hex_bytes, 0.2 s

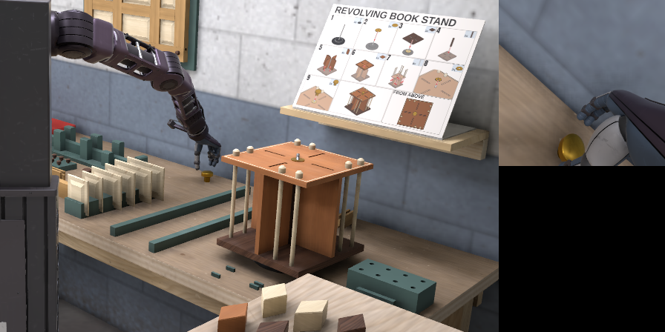R -98 643 2263, 0 100 0, 63 0 78, 56, tips 13 5 105, 20 73 105, 6 74 105, -8 34 56, -18 33 50. Base. Camera 696, 2 27 96, 100 -6 0

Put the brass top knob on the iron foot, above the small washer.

7B28028837EC8117FE4FF800800800800800800800800800800800800800800800800800800
